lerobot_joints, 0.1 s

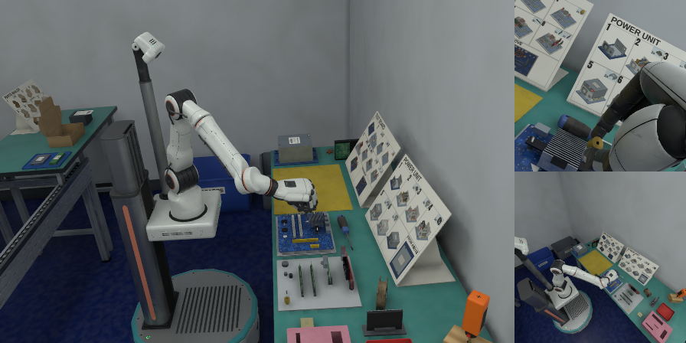R joints 46 10 115 61 59 -114, 584 -243 114, 34 24 -91, 93 4 36, 2, tips 22 48 176, 23 81 178, 9 63 89, -14 60 80, -31 59 73. Torso joints 429. Base. Camera 513 -1717 1048, -7 89 -46, 100 3 -9
{"j1.pos": 46.2, "j2.pos": 9.7, "j3.pos": 115.4, "j4.pos": 60.9, "j5.pos": 58.8, "j6.pos": -113.9, "grip.pos": 2, "thumb_x.pos": 21.6, "thumb_y.pos": 48.4, "thumb_z.pos": 176.4, "index_x.pos": 22.7, "index_y.pos": 81.0, "index_z.pos": 178.0, "middle_x.pos": 9.4, "middle_y.pos": 63.3, "middle_z.pos": 88.9, "ring_x.pos": -14.4, "ring_y.pos": 60.3, "ring_z.pos": 79.6, "little_x.pos": -31.1, "little_y.pos": 59.2, "little_z.pos": 72.5, "t1.pos": 429.0, "forward.pos": 0.0, "left.pos": 0.0, "turn_left.pos": 0.0}

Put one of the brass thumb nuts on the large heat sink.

{"j1.pos": 36.1, "j2.pos": 7.7, "j3.pos": 114.1, "j4.pos": 50.1, "j5.pos": 50.3, "j6.pos": -101.4, "grip.pos": 0, "thumb_x.pos": 22.5, "thumb_y.pos": 60.6, "thumb_z.pos": 173.0, "index_x.pos": 24.5, "index_y.pos": 69.5, "index_z.pos": 174.4, "middle_x.pos": 9.3, "middle_y.pos": 63.1, "middle_z.pos": 89.3, "ring_x.pos": -14.4, "ring_y.pos": 60.0, "ring_z.pos": 79.3, "little_x.pos": -30.2, "little_y.pos": 58.6, "little_z.pos": 73.1, "t1.pos": 429.0, "forward.pos": 0.0, "left.pos": 0.1, "turn_left.pos": 0.0}
